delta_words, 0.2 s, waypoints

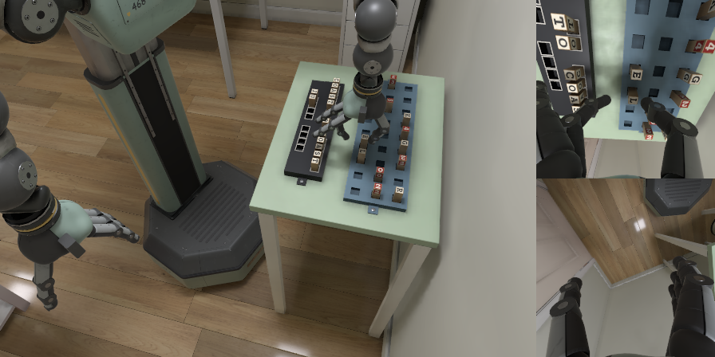R -326 570 263, 0 100 0, 60 0 80, 126, tips 0 -75 145, 23 74 147, 0 74 147, -23 74 147. L 167 731 646, 0 100 0, 96 0 -27, 43, tips 0 31 145, 23 -103 129, 0 -29 146, -23 -101 131. Base. Camera 803, -6 81 59, 100 7 0

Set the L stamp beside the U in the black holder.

R right 0 L right 8 down 5 near 16 tipaway 0 open 1t500500500i500500500m500500500r500498498 B500500500
